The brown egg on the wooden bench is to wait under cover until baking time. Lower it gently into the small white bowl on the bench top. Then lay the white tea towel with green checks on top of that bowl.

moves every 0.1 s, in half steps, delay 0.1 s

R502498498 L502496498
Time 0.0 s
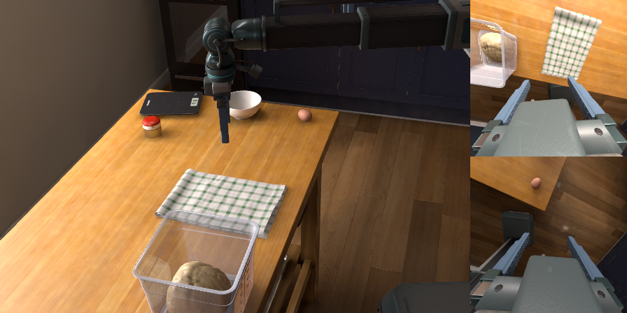C535 R583685697501600500503500600080e603622682 L485685546500600500503500600080e510622544

R502500498 L502500498
R502508500e500510500 L502508500e500510500
R502518500e500520500 L502518500e500520500
R502528498e500532500 L502528500e500532500
R502538498e500538500 L502538498e500538500
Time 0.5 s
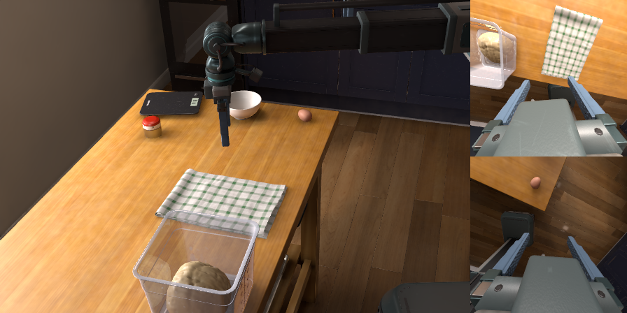C535 R583688698501600500503500600080e603624682 L485688546500600500503500600080e510624545

R502546498e500542500 L502546498e500542500
R502554500e500544500 L502554498e500544500
R502554500e500542500 L502554500e500542500
R502552498e500542500 L502552500e500542500
R502554498e500542500 L502552498e500542500
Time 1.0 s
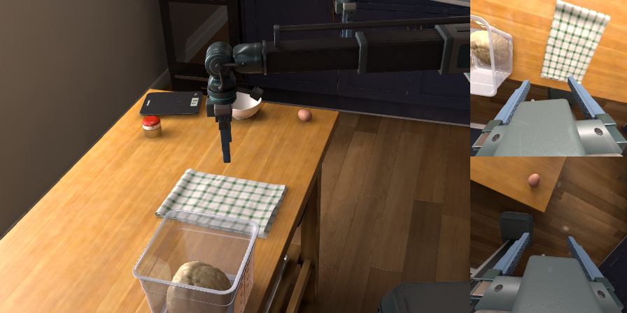C535 R583701697501600500503500600080e603639682 L484701546500600500503500600080e509639545

R502552498e500542500 L502552498e500542500
R502552500e500542500 L504552498e500542500
R502554500e500542500 L504554500e500542500
R502554498e500542500 L502554500e500542500
R502554498e500542500 L502552500e498542500
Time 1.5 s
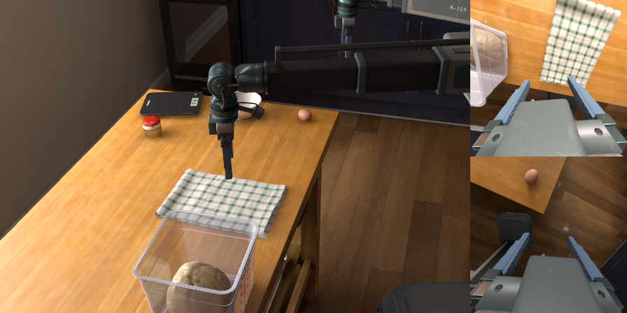C535 R583713698501600500503500600080e603649682 L485713546500600500503500600080e510649545

R502554498e500542500 L502554498e500542500
R502552500e500542500 L502552498e500542500
R502552500e500542500 L502552498e500542500
R502554500e500542500 L502554500e500542500
R504554498e500542500 L502554500e500542500
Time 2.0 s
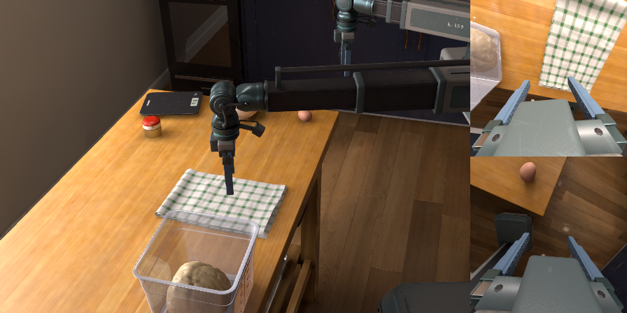C535 R583726698501600500503500600080e603664682 L485727546500600500503500600080e510664545

R502552498e500542500 L502552500e500542500
R502550498e500542500 L502550498e500542500
R502544500e500542500 L502544498e500542500
R502534500e500536500 L502532498e500536500
R502518500e500520500 L502516500e500520500
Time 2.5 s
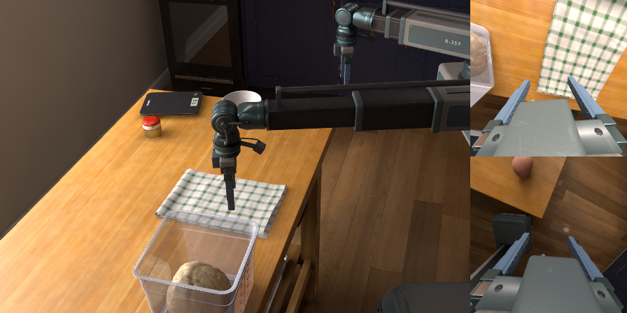C535 R583738697501600500503500600080e603674682 L485738546500600500503500600080e510674545

L502502500
R502496498
hold
hold
R500498498500502500484 L506498498
R488498493500508500500 L528498496
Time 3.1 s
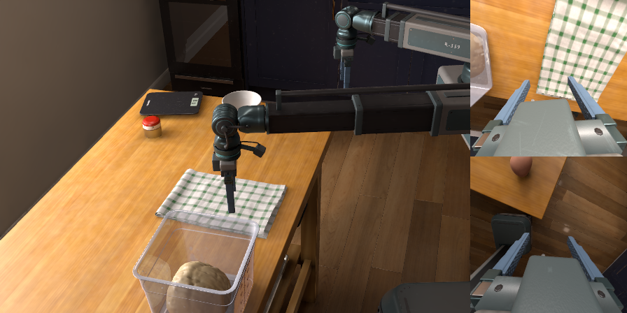C535 R583739697501600500503500600080e603676682 L485739546500600500503500600080e510676545

R475496486500516500500 L553496493
R463496480500524500500 L579496491
R453498475500530500500 L595496488
R450498473500534502500 L603498488
R450498473500534502500 L603498488
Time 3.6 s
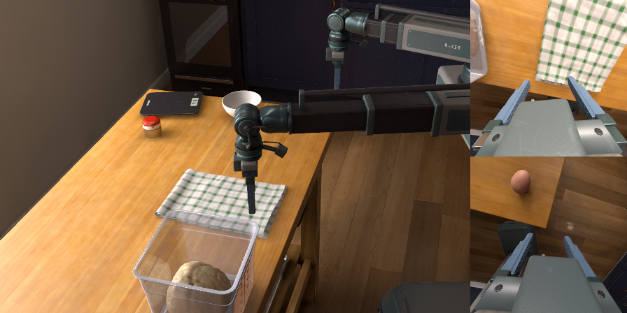C535 R575739693501600501520499598064e595676680 L501739544500600500503500600080e526676543

R450496473500532500500 L601496488
R450498473500532500500 L601498488
R452498473500532502500 L601498488
R452498473500532502500 L601498488
R450496473500532500500 L603496488
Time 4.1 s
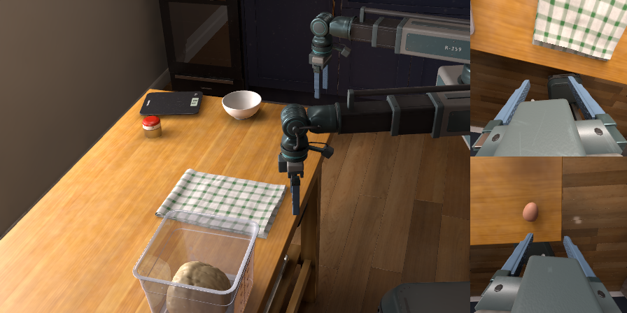C535 R559739685501600501553499585064e580676674 L531739541500600500503500600080e559676540

R451496475498532500500 L599496490
R461496480498526500500 L581496491
R475496486500518500500 L556498493
R488498491 L528498496
R498498498500502502500 L510498499
